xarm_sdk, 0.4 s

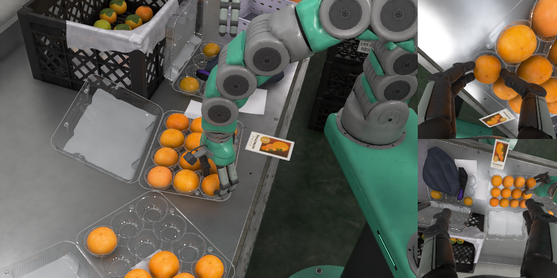R 455 -279 335, 0 0 -100, 23 97 0, 126, tips 0 -75 146, 12 74 147, -12 74 147. L 511 -45 42, 0 0 -100, 43 -90 0, 41, tips 0 29 145, 12 -28 146, -12 -29 146. Camera 680 653 866, -15 -70 -70, -99 16 5
right.set_servo_cartesian([454.5, -278.6, 334.6, 180.0, 0.0, 166.9])
right.set_gripper_position(850)
right.move_thumb(0.0, -74.9, 145.6)
right.move_index(11.5, 73.6, 146.7)
right.move_middle(-11.5, 73.6, 146.7)
left.set_servo_cartesian([511.5, -44.8, 41.6, 180.0, 0.1, 25.6])
left.set_gripper_position(274)
left.move_thumb(0.0, 29.4, 144.9)
left.move_index(11.5, -28.1, 146.2)
left.move_middle(-11.5, -28.6, 146.2)

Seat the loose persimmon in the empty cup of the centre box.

right.set_servo_cartesian([454.6, -278.6, 334.5, 180.0, 0.0, 166.9])
left.set_servo_cartesian([511.2, -44.7, 47.8, 179.9, 0.0, 25.6])
left.set_gripper_position(289)
left.move_thumb(0.0, 30.5, 145.0)
left.move_index(11.5, -29.1, 146.2)
left.move_middle(-11.5, -29.7, 146.3)
